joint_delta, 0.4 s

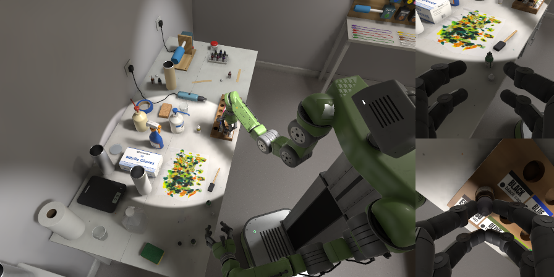R joints 73 0 45 57 136 126 138, 216 -628 73, 0 -1 -100, 26 -97 1, 11, tips 18 -13 146, 18 14 146, -18 5 143, -18 -5 143. L joints -2 -18 60 53 98 -111 42, 476 -38 179, 0 -88 -47, -100 0 0, 40, tips 18 28 147, 18 -28 147, -18 -28 147, -18 27 147. Torso joints 737. Base. Camera 611 261 1328, -16 -55 -82, -96 27 1

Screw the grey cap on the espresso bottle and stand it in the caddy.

R499500498499500498502506t500496499i500504500m500503499r500497499 L500500500500500500500501i500500500m500500500r500500499 B500500500
